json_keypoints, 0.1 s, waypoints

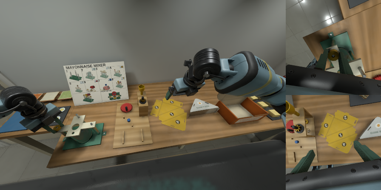R 415 -236 249, 33 3 -94, 11 -99 1, 109. L 385 378 137, -1 0 -100, 83 -56 -1, 29. Base. Head -8 44. Camera 101 -11 581, 71 -10 -69, -14 -99 0
{"right": {"points": [375.5, -238.8, 362.2, 407.9, -171.6, 248.2, 422.4, -299.6, 249.7]}, "left": {"points": [385.7, 377.8, 256.6, 405.4, 364.2, 136.5, 364.8, 391.9, 136.8]}, "base": [0.0, 0.0, 0.000], "head": [-0.141, 0.768]}

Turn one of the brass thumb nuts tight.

{"right": {"points": [374.9, -238.2, 362.0, 407.2, -171.0, 248.1, 421.7, -299.0, 249.5]}, "left": {"points": [386.4, 377.8, 256.6, 394.6, 358.6, 136.5, 376.9, 398.1, 136.7]}, "base": [-0.4, -0.4, 0.000], "head": [-0.128, 0.752]}
